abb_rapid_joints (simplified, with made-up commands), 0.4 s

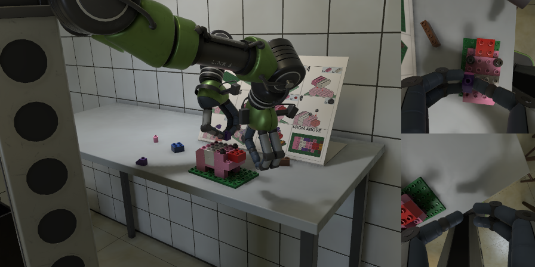R joints 2 -23 98 42 -73 86, 298 -159 817, 0 0 -100, -19 -98 0, 14, tips 0 -16 129, 12 15 130, -12 15 130. L joints -25 -8 86 34 -99 32, 329 8 831, 13 -28 -95, -97 -25 -6, 10, tips 0 13 128, 12 -14 130, -12 -14 130. Torso joints 786. Base. Camera -187 -724 1138, 49 81 -31, 85 -53 -6
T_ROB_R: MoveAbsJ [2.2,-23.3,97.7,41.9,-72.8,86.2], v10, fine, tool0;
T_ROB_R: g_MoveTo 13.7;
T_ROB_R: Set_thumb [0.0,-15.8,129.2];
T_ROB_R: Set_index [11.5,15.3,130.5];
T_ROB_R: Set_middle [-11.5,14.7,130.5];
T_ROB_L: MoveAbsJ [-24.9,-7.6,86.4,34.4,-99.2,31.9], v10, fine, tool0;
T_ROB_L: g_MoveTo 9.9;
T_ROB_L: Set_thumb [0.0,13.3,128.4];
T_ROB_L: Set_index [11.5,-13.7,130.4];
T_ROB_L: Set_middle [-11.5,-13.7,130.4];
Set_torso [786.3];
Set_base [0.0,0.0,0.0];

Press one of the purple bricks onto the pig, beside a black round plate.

T_ROB_R: MoveAbsJ [2.3,-23.4,97.6,41.9,-72.8,86.2], v10, fine, tool0;
T_ROB_R: g_MoveTo 13.4;
T_ROB_R: Set_thumb [0.0,-15.9,129.2];
T_ROB_R: Set_index [11.5,15.2,130.5];
T_ROB_R: Set_middle [-11.5,14.6,130.4];
T_ROB_L: MoveAbsJ [-26.1,-6.4,84.0,34.8,-97.1,32.2], v40, fine, tool0;
T_ROB_L: g_MoveTo 0.0;
T_ROB_L: Set_thumb [0.0,3.0,123.0];
T_ROB_L: Set_index [11.5,-4.9,126.3];
T_ROB_L: Set_middle [-11.5,-4.8,126.3];
Set_base [0.0,0.1,0.0];
